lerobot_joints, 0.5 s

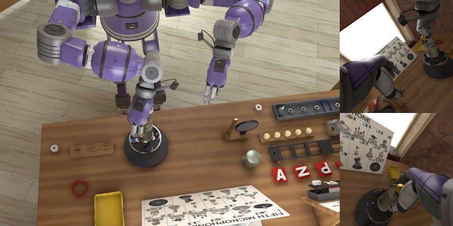R joints 142 13 -108 97 78 -91 117, 541 -12 200, 0 1 -100, 82 -57 -1, 47, tips 15 14 124, 24 76 125, 6 75 125, -10 42 56. L joints 109 81 -65 131 73 -61 35, 473 230 243, 19 -7 -98, -91 35 -21, 46, tips 15 -16 124, 24 -77 125, 6 -77 125, -10 -40 66. Torso joints 402. Base. Camera 988 -22 1147, -45 10 -89, 17 99 3
{"right_j1.pos": 141.5, "right_j2.pos": 13.0, "right_j3.pos": -108.3, "right_j4.pos": 97.1, "right_j5.pos": 77.7, "right_j6.pos": -90.7, "right_j7.pos": 116.8, "right_grip.pos": 49, "right_thumb_x.pos": 14.6, "right_thumb_y.pos": 14.0, "right_thumb_z.pos": 124.2, "right_index_x.pos": 23.7, "right_index_y.pos": 76.2, "right_index_z.pos": 125.5, "right_middle_x.pos": 5.8, "right_middle_y.pos": 75.0, "right_middle_z.pos": 125.0, "right_ring_x.pos": -9.8, "right_ring_y.pos": 42.3, "right_ring_z.pos": 55.7, "left_j1.pos": 108.9, "left_j2.pos": 80.6, "left_j3.pos": -65.0, "left_j4.pos": 131.5, "left_j5.pos": 73.0, "left_j6.pos": -60.7, "left_j7.pos": 35.0, "left_grip.pos": 48, "left_thumb_x.pos": 14.7, "left_thumb_y.pos": -15.7, "left_thumb_z.pos": 124.2, "left_index_x.pos": 23.9, "left_index_y.pos": -77.1, "left_index_z.pos": 125.5, "left_middle_x.pos": 6.2, "left_middle_y.pos": -77.0, "left_middle_z.pos": 125.0, "left_ring_x.pos": -9.7, "left_ring_y.pos": -39.9, "left_ring_z.pos": 65.8, "t1.pos": 402.1, "forward.pos": 0.0, "left.pos": 0.0, "turn_left.pos": 0.0}

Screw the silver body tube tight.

{"right_j1.pos": 141.2, "right_j2.pos": 6.8, "right_j3.pos": -110.2, "right_j4.pos": 88.9, "right_j5.pos": 84.3, "right_j6.pos": -97.3, "right_j7.pos": 128.0, "right_grip.pos": 33, "right_thumb_x.pos": 18.5, "right_thumb_y.pos": 36.0, "right_thumb_z.pos": 120.2, "right_index_x.pos": 22.6, "right_index_y.pos": 65.6, "right_index_z.pos": 124.3, "right_middle_x.pos": 6.4, "right_middle_y.pos": 65.7, "right_middle_z.pos": 122.9, "right_ring_x.pos": -9.8, "right_ring_y.pos": 42.3, "right_ring_z.pos": 55.6, "left_j1.pos": 108.7, "left_j2.pos": 80.7, "left_j3.pos": -65.2, "left_j4.pos": 131.4, "left_j5.pos": 72.9, "left_j6.pos": -60.3, "left_j7.pos": 34.9, "left_grip.pos": 49, "left_thumb_x.pos": 14.8, "left_thumb_y.pos": -15.5, "left_thumb_z.pos": 124.2, "left_index_x.pos": 23.9, "left_index_y.pos": -77.8, "left_index_z.pos": 125.4, "left_middle_x.pos": 6.2, "left_middle_y.pos": -77.0, "left_middle_z.pos": 125.0, "left_ring_x.pos": -9.8, "left_ring_y.pos": -39.9, "left_ring_z.pos": 65.9, "t1.pos": 403.5, "forward.pos": 0.3, "left.pos": 0.0, "turn_left.pos": 0.0}
